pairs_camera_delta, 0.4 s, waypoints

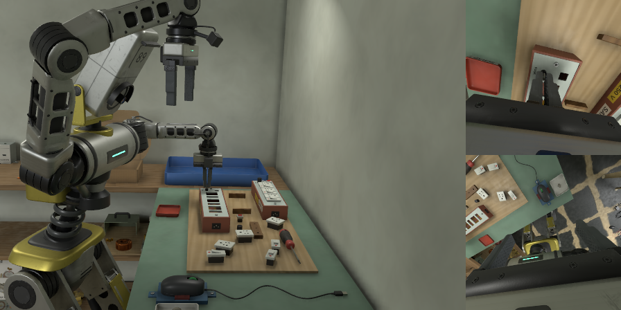R -119 -131 1022, -5 98 22, -22 20 -95, 110. L -102 114 1762, -5 98 21, 99 2 12, 5. Base. Camera 1390, 5 -98 -22

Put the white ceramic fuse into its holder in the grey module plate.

R: position x=+0 y=+1 z=+0 | L: position x=+0 y=+6 z=+2 rotation rx=+0.0 ry=+0.0 rz=-0.1 grip=+11
